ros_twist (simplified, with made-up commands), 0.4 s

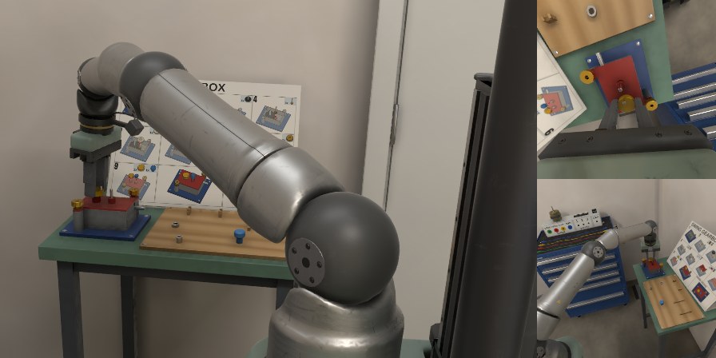R 480 -586 76, 7 -2 -100, 27 96 0, 28. Base. Camera 103 604 502, 2 -95 -31, -100 -4 4

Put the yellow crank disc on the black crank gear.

twist: {linear: {x: 0.001, y: 0.000, z: -0.031}, angular: {x: 0.00, y: 0.00, z: 0.00}}
gripper: {position: 0.019}
cmd_vel: {linear: {x: 0.000, y: 0.000}, angular: {z: 0.000}}
